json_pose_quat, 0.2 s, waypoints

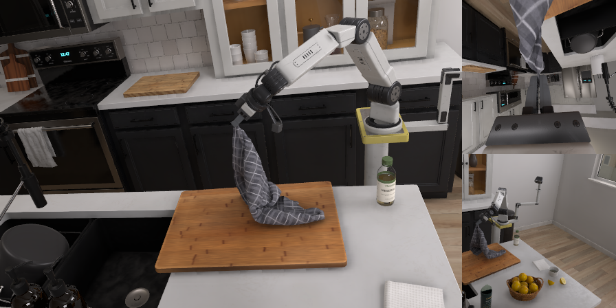R 460 -478 331, -20 -70 -69, 96 -27 0, 2. Camera 1486 -233 819, -84 -23 -49, -17 97 -16
{"arm": {"position": [0.460, -0.478, 0.331], "rotation": [0.237, 0.731, 0.556, -0.316], "gripper": 0.002}}

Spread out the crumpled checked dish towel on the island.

{"arm": {"position": [0.434, -0.496, 0.397], "rotation": [0.252, 0.733, 0.491, -0.397], "gripper": 0.000}}
